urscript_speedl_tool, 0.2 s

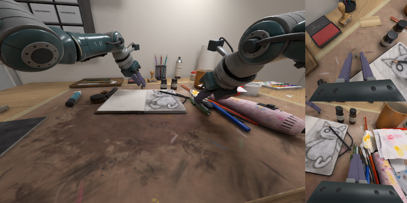R 161 137 330, -3 69 72, 99 -7 11, 0. L -60 133 521, 32 77 55, 86 0 -50, 24. Head 35 24. Camera 160, 0 41 91, 100 0 0

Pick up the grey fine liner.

speedl(in_tool([-0.003, 0.003, 0.002, 0.00, 0.00, 0.00]), a=5) # right
rq_move(255) # right
speedl(in_tool([0.004, 0.000, 0.004, 0.00, 0.00, 0.00]), a=5) # left
rq_move(180) # left
set_head([0.00, 0.00])
